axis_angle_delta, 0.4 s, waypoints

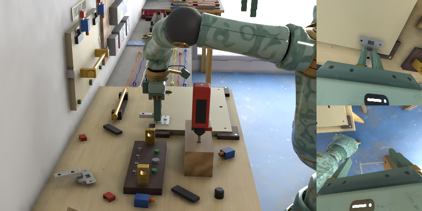R 438 -345 280, -1 1 -100, 57 -82 -1, 110. L 534 189 34, -1 1 -100, -42 91 1, 15. Base. Camera -78 1306 593, 44 -81 -38, -88 -48 0

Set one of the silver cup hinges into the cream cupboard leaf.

right position: 0.1 0.1 0.0
left position: 0.0 0.0 0.0; rotation: -0.96 0.25 -0.10 0.5; gripper: 0.0
base: 0.0 0.0 0.0
